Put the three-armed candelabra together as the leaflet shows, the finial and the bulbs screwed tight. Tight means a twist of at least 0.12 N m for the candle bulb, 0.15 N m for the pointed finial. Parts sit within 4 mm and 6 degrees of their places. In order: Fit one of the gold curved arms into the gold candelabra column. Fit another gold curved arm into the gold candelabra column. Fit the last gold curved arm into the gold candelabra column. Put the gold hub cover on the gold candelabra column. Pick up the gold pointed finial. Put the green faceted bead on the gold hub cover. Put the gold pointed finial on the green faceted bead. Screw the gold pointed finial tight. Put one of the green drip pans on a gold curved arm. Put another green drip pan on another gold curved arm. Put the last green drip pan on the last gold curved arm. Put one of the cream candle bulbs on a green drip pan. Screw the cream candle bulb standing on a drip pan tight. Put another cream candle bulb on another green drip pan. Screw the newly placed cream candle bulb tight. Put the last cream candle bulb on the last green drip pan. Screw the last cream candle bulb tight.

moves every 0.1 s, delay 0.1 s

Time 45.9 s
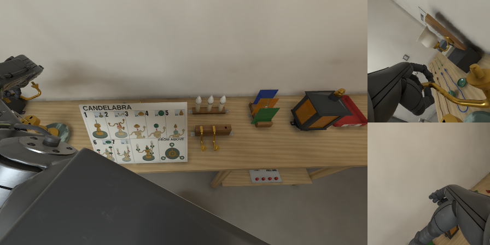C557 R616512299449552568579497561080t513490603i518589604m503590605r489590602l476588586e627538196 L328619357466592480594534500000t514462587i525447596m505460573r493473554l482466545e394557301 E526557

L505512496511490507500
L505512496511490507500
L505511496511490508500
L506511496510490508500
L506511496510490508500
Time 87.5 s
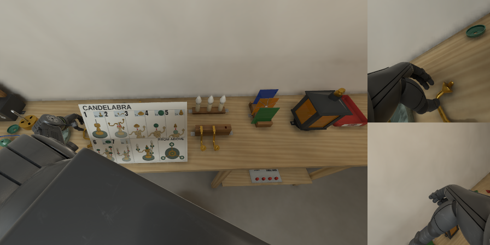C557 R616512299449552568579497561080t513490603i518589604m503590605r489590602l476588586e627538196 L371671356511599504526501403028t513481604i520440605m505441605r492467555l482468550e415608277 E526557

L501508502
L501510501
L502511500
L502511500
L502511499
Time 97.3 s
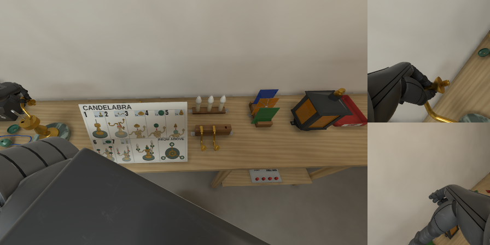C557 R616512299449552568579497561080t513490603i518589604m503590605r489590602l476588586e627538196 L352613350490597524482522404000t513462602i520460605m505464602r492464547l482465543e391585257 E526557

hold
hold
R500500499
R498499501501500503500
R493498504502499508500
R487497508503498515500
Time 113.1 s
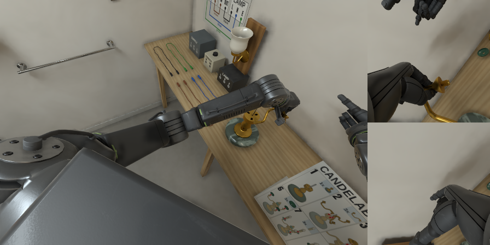C557 R619584324489503599586551507061t513489603i513589604m505537564r491534561l482531558e606601211 L591613338517597519406521475000t514461602i521461605m504465602r492464547l482465543e491595308 E526557

Rr500500496l500501495
Re494506504
Re485515507 Lt510482490
Re476522511 Li493518489
Re475521512
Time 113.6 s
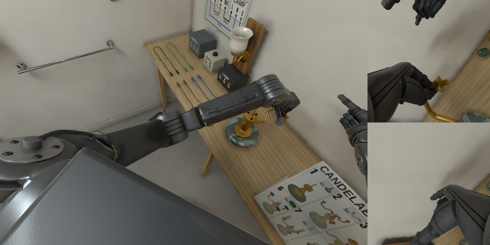C557 R619584324489503599586551507061t513489603i513589604m506537563r492534556l482533550e604602211 L591613338517597519406521475000t514461602i520460605m504465601r492464547l482465543e491595308 E526557

Li493518490
Lt511481490
hold
hold
hold
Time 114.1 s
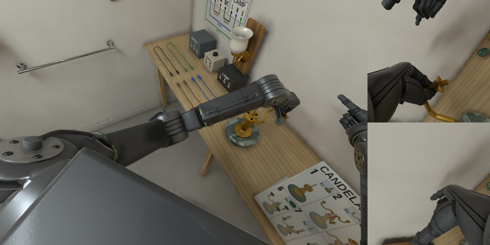C557 R619584324489504599586551507061t513489603i513589604m506537563r492534556l482533550e598608214 L591613338517597519406521475000t514461602i520460605m504465601r492464547l482465543e491595308 E526557

hold
R493502495t500504501i500496501
R487506491t500508501i500491500
R479512484t500511496i500488494
R472517479501500500500t500513490i500486487 Lt510482490
R467523477t500512487i500489488 Li492519489
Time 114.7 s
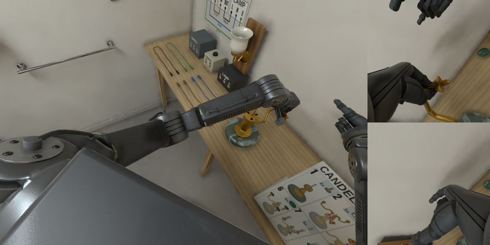C557 R615586321490504599586551507044t513500603i513576602m506537563r492534556l482533550e596609211 L591613338517597519406521475000t514461602i520460605m504465601r492464547l482465543e491595308 E526557

R463527478t500510490i500490493
R463530482t501511495i501490498e467513475
R464532488501499499500t501510498i501493499 Li492519489
R468533494t501506499i501495499 Lt510481490
R470534500i500496500
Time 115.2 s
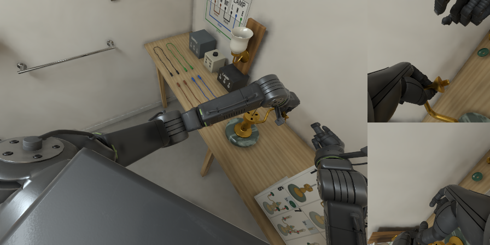C557 R602598314489502599586551508020t514516591i514561592m506537563r492534556l482533550e583615201 L591613338517597519406521475000t514461602i521460605m504465601r492464547l482465543e491595308 E526557

R473534504i500497500
R474533507e470510501
R476532508t500503500e472508503
R477532509500500500500t500503499i501496499m500500499r500500499e473507504
R477532510t500502500i500499500m499500500e472506506
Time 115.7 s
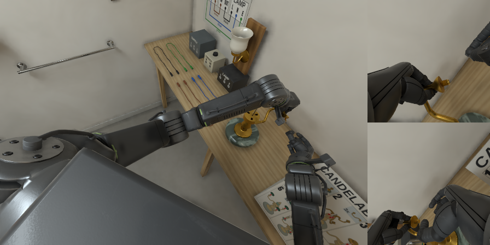C557 R592612316489502599586550509015t514519591i514558591m506537563r492534556l482533550e570619199 L591613338517597519406521475000t514461602i520460605m504465601r492464547l482465543e492595308 E526557

R478532510501500500500t500503499i501497499e472506507
R477532510t500501500i500502500
R478530509
R481526507t500499501i499502501
R484521506
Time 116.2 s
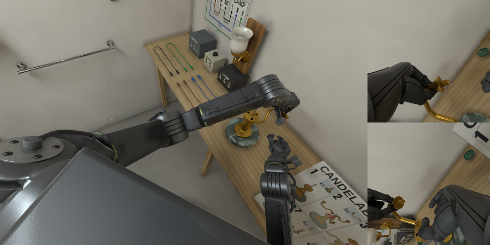C557 R584624320489501599586550509012t514522590i515557591m505537562r492534555l482533550e558622201 L591613338517597519406521475000t514461602i520460605m504465601r492464547l482465543e492595308 E526557

hold
hold
R498502500
hold
hold
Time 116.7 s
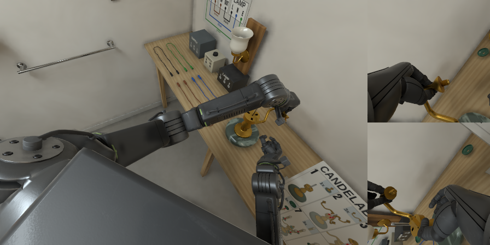C557 R581629321489501599586550509013t514521591i514558592m505537562r492534555l482533550e552622202 L591613338517597519406521475000t514461602i520460605m504465601r492464547l482465543e492595308 E526557

R499499499
hold
R499499500
R499500507500500499500
R500501514500500498500
R500502522500501497500e500503524
R500503527500501497500
R499502528
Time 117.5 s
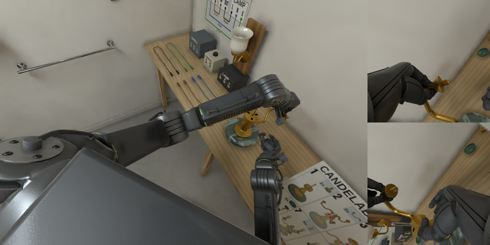C557 R581630325489501599587549509013t514521591i514558592m505537562r492534555l482533550e552623206 L591613338517597519406521475000t514461602i520460605m504465601r492464547l482465543e492595308 E526557

R498501527
R498500524500500499500
R497499521
R497499518
R497499514
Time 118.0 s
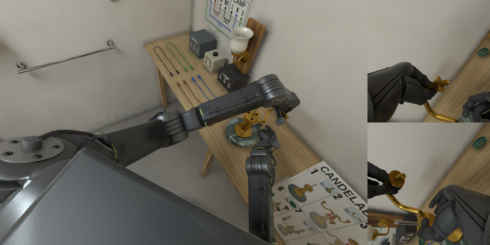C557 R581630335490501599588547508013t514521591i514558592m505537562r492534555l482533550e551623217 L591613338517597519406521475000t514461602i520460605m504465601r492464547l482465543e492595308 E526557

R498500509
hold
hold
hold
R499499499
hold
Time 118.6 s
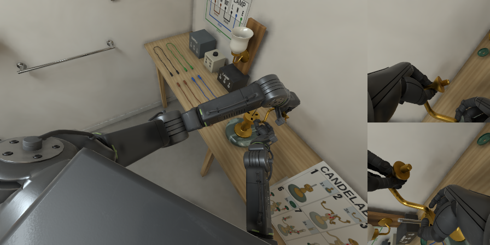C557 R580630340490501599588547508013t514521591i514558592m505537562r492534555l482533550e550623221 L591613338517597519406521475000t514461602i520460605m504465601r492464547l482465543e492595308 E526557

hold
hold
R498499500
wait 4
Rt500505500i501495500m501500500
R499499498
Ri500495500
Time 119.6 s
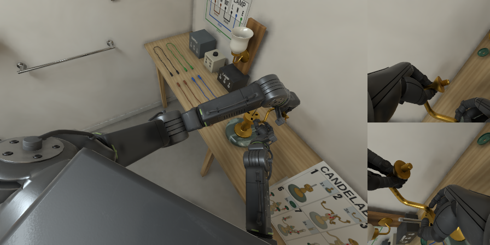C557 R580630340490501599588547508012t514522591i514557592m505537562r492534555l482533550e550623221 L591613338517597519406521475000t514461602i520460605m504465601r492464547l482465543e492595308 E526557

Ri500495500
Rt500501500i500495500
Rt500501500i501495500
Rt500502500i501495500
Rt500499499i500499499
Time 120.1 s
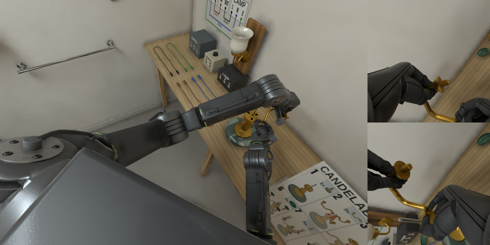C557 R580630340490501599588547508004t514526591i515549592m506537562r492534555l482533550e550623221 L591613338517597519406521475000t514461602i520460605m504465601r492464547l482465543e492595308 E526557

Rt501505497i501495496m500500499r500500499l501500499
Rt501510494i502490493m500500497r500500498l501500498
Rt502514493i503488492r500500497
Rm500500497l501500498
Ri502488493m500500497r500500498l500500498
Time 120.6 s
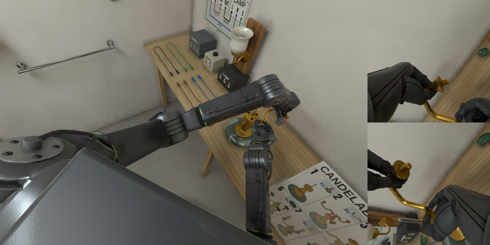C557 R580630340490501599588547508001t515528589i516547590m506537560r492533553l482533548e550623221 L591613338517597519406521475000t514461602i520460605m504465601r492464547l482465543e492595308 E526557

Rr500500498
Rt501513494m500500497r500500498l500500498
Rr500500498
hold
Ri502487493m500500498r500500498l500501498
Rr500500505
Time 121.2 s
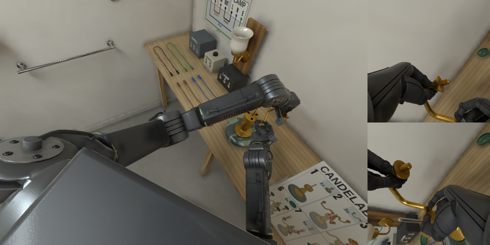C557 R580630340490501599588547508001t515528589i517547591m506537556r492533550l482533546e550623221 L591613338517597519406521475000t514461602i520460605m504465601r492464547l482465543e492595308 E526557

Ri502487492
Rr499500505
Rr499500505
Rr499501506
hold
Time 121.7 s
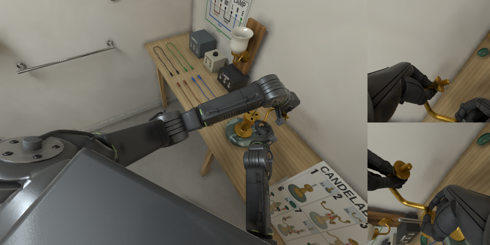C557 R580630340490501599588547508001t514528590i516547591m506537554r491533555l482534544e550623221 L591613338517597519406521474000t514461602i520460605m504465601r492464547l482465543e492595308 E526557

Rr500501506
Rr500502506
Rr500502506
hold
hold
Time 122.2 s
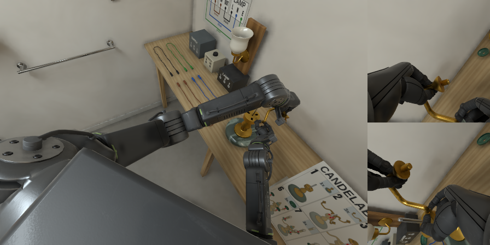C557 R580630340490501599588547508001t514528590i516547591m506537554r491535566l482534544e550623221 L591613338517597519406521475000t514461602i520460605m504465601r492464547l482465543e492595308 E526557

Rr501496500
hold
hold
Rr500498502
hold
Rr500499503
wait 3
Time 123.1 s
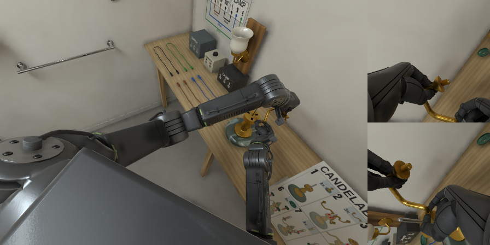C557 R580630340490501599588547508001t514528590i516547591m506537554r492530569l482534544e550623221 L591613338517597519406521475000t514461602i520460605m504465601r492464547l482465543e492595308 E526557

Rr500499503
hold
Rr500499503
Rr500500503
Rr500500503
Rr500500503
hold
hold
hold
Rr500500503
hold
Rr500500503 Lt510482490
Rr500500503
Rr500501503
Rr500501503
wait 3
Lt506491496i496510496m500502499
Lt500499500i500501500m500501500
Lt500501500i499500500m500499500
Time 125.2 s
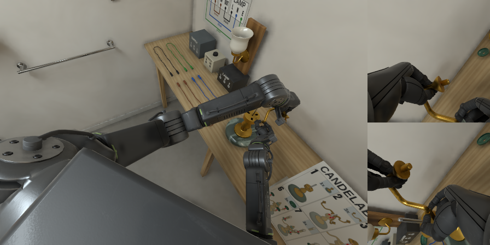C557 R580630340490501599588547508001t514528590i516547591m506537554r492530584l482534544e550623221 L591613338517597519406521475000t514461602i521460605m505465601r492464547l482465543e492595308 E526557

Lt500501500i500498500m500498500
Lt500502500m500497500
Lt500503500i501496501m500496501
Lt499512501i499487499m501488502r500500502l500500502
Lt499522502i499481498m501483503r500501503l500501503
